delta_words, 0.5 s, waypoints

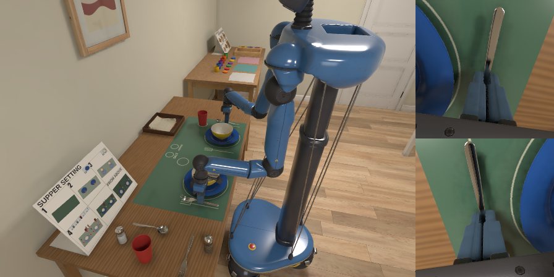R 138 923 1587, -2 100 -6, -24 -7 -97, 6. L -39 924 823, -2 100 -7, -24 -7 -97, 7. Base. Camera 1719, 0 56 83, 100 1 0

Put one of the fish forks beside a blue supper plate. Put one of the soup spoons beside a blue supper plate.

R down 8 tipaway 1 cw 1 close 6 L down 8 cw 1 close 7 B499500500
